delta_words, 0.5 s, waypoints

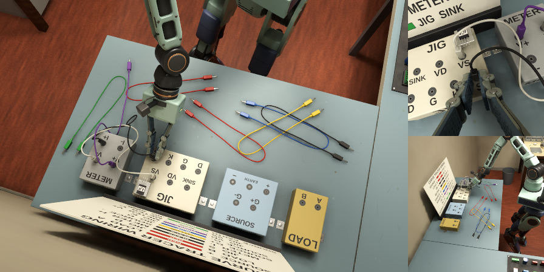R -149 894 236, -23 76 -60, -93 0 36, 13. Base. Camera 1772, -1 95 30, 100 1 0

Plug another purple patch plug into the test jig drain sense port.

R right 3 up 8 away 7 tipaway 0 open 13
